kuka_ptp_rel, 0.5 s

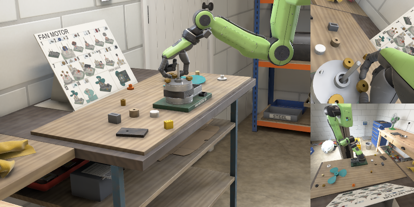R joints 2 -2 118 -84 -3, 477 -141 100, 0 0 -100, 100 5 0, 12, tips 11 28 107, 25 65 108, 6 44 70, -10 42 62. Torso joints 790. Base. Camera 607 1443 491, -4 -96 -29, -100 5 -4

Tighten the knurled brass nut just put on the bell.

GRIP(0.0)
SET_thumb({thumb_x 3.6, thumb_y 8.7, thumb_z -0.9})
SET_index({index_x -4.5, index_y -9.3, index_z -1.9})
